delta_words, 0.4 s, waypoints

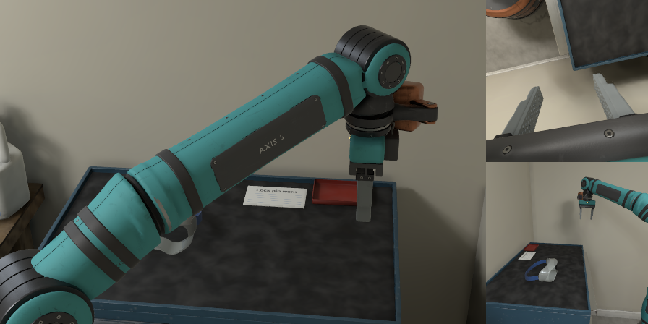R 165 655 1034, 0 100 0, 14 0 99, 66. Camera 905, -1 49 87, 100 3 0

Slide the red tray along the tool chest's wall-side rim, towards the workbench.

R right 5 down 37 away 85 tipaway 0 close 34
